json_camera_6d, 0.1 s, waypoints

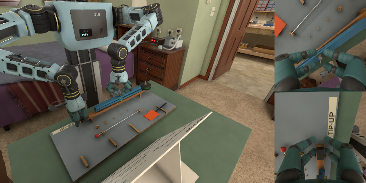R -261 129 619, -2 84 55, -68 -41 61, 19, tips 19 -17 131, 19 18 131, -19 18 131, -19 -17 131. L -90 14 709, -3 84 55, -100 -1 -4, 13, tips 19 14 109, 19 -14 109, -19 -15 109, -19 15 109. Base. Camera 1274, 3 -84 -54
{"right": {"position": [-0.261, 0.129, 0.619], "rotation": [-0.734, 0.358, -0.577, -0.678, -0.413, 0.607], "gripper": 0.019, "thumb": [0.019, -0.017, 0.131], "index": [0.019, 0.018, 0.131], "middle": [-0.019, 0.018, 0.131], "ring": [-0.019, -0.017, 0.131]}, "left": {"position": [-0.090, 0.014, 0.709], "rotation": [0.027, 0.547, -0.837, -0.999, -0.007, -0.037], "gripper": 0.013, "thumb": [0.019, 0.014, 0.109], "index": [0.019, -0.014, 0.109], "middle": [-0.019, -0.015, 0.109], "ring": [-0.019, 0.015, 0.109]}, "base": [0.000, 0.000, 0.000]}

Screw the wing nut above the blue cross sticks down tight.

{"right": {"position": [-0.260, 0.129, 0.619], "rotation": [-0.734, 0.348, -0.583, -0.678, -0.416, 0.606], "gripper": 0.029, "thumb": [0.019, -0.025, 0.131], "index": [0.019, 0.026, 0.131], "middle": [-0.019, 0.013, 0.127], "ring": [-0.019, -0.012, 0.127]}, "left": {"position": [-0.084, 0.007, 0.711], "rotation": [0.021, 0.546, -0.838, -0.999, -0.011, -0.033], "gripper": 0.013, "thumb": [0.019, 0.014, 0.109], "index": [0.019, -0.014, 0.109], "middle": [-0.019, -0.014, 0.109], "ring": [-0.019, 0.015, 0.109]}, "base": [0.001, 0.000, 0.000]}
